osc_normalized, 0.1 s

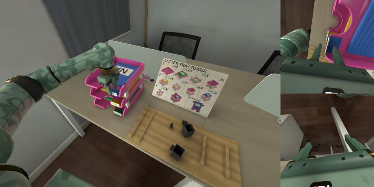R 169 -326 725, 41 0 -91, -2 100 -1, 110. L 512 328 987, 1 1 -100, 100 -9 1, 35. Base. Head 20 44. Camera 134 28 1404, 68 25 -69, 34 -94 0

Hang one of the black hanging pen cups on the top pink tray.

[0.000, 0.000, 0.000, 0.000, 0.000, 0.000, -1.00, -0.022, -0.065, 0.088, 0.000, 0.006, -0.079, 0.35, 0.000, 0.000, 0.000, 0.000, 0.000]
